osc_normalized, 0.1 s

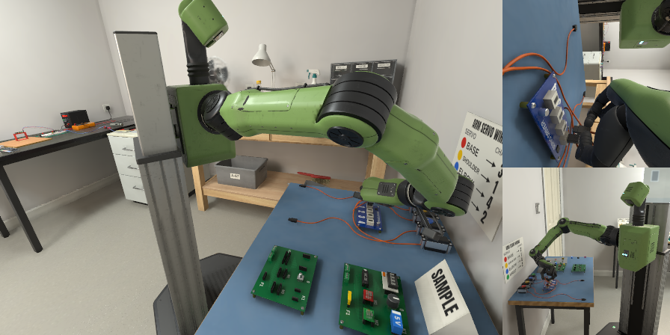R 405 -373 52, 59 55 -59, -61 78 12, 2, tips 18 34 106, 19 57 108, 7 45 63, -10 43 55. Base. Camera -151 -748 405, 40 84 -38, 89 -45 -5

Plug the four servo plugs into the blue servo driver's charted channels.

[0.004, -0.005, -0.020, -0.018, -0.007, -0.001, 1.00, 0.000, 0.000, 0.000, 0.000, 0.000, 0.000, 0.000, 0.000, 0.000, 0.000, 0.000, 0.000, 0.000, 0.000, 0.000]
